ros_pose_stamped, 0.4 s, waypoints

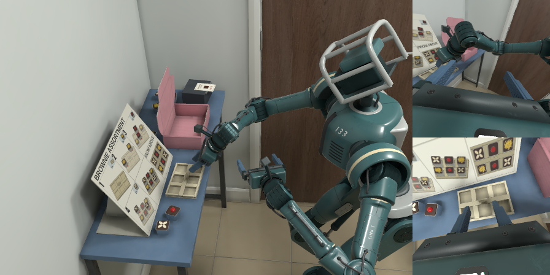R 601 -100 99, 62 -17 -76, -26 -97 1, 50. L 393 58 222, 16 -98 -15, -99 -15 -6, 110. Base. Camera 587 1232 1273, -2 -78 -62, -99 8 -6
right_pose: {position: {x: 0.6010, y: -0.0996, z: 0.0985}, orientation: {x: 0.931, y: -0.121, z: 0.340, w: 0.049}}
right_gripper: {position: 0.0500}
left_pose: {position: {x: 0.3926, y: 0.0579, z: 0.2220}, orientation: {x: 0.563, y: -0.507, z: 0.510, w: 0.408}}
left_gripper: {position: 0.1100}
base: {forward: 0.0000, left: 0.0000, turn_left: 0.000}

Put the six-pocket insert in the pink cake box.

right_pose: {position: {x: 0.6097, y: -0.1005, z: 0.0992}, orientation: {x: 0.931, y: -0.120, z: 0.342, w: 0.048}}
